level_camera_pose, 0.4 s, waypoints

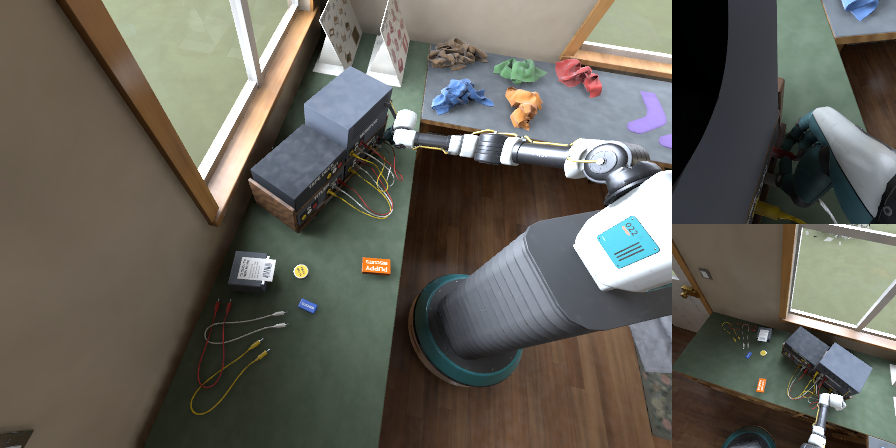R 229 1007 960, -56 83 1, 61 40 69, 0, tips 14 36 106, 18 56 109, 7 45 63, -10 43 56, -22 42 51. Base. Camera 1054, 3 88 48, 100 -3 0
R557752490444583501561540569000t500500500i500500500m500500500r500500500l500500500 B500500500

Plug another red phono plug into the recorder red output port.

R558752490443582500557540572000t507526480i507473479 B500500501
